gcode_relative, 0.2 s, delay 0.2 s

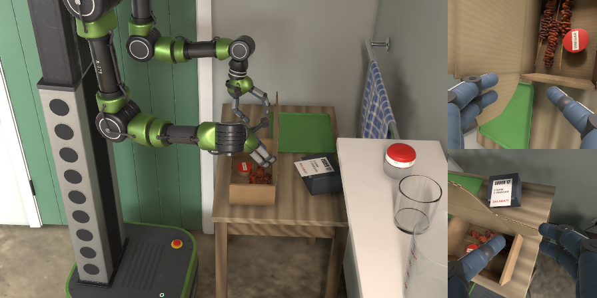R 520 -173 262, 53 39 -75, 48 -87 -12, 39, tips 0 -29 145, 12 27 146, -12 27 146. L 459 134 185, 53 -20 -82, -85 -9 -52, 58, tips 0 38 145, 12 -37 147, -12 -37 147. Base. Camera 608 -1560 1357, -12 78 -61, 99 15 0

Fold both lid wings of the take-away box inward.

T1 G91 G1 X9.1 Y2.5 Z-10.5 A-3.6 B-2.1 C4.1 S39.6
T2 G91 G1 X4.1 Y16.0 Z12.3 A-9.1 B2.4 C12.4 S58.2
